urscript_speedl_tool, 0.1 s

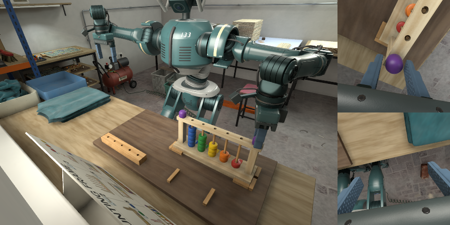R -330 248 968, 0 100 0, -79 0 61, 110. L 250 352 411, 1 100 0, 38 0 93, 37. Base. Camera 530, -1 52 85, 100 3 0

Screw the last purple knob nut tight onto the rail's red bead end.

speedl(in_tool([0.000, 0.000, 0.000, 0.00, 0.00, 0.00]), a=5) # right
rq_move(0) # right
speedl(in_tool([0.000, 0.001, 0.000, 0.08, 0.00, -1.15]), a=5) # left
rq_move(218) # left
set_base([0.000, 0.000, 0.00])
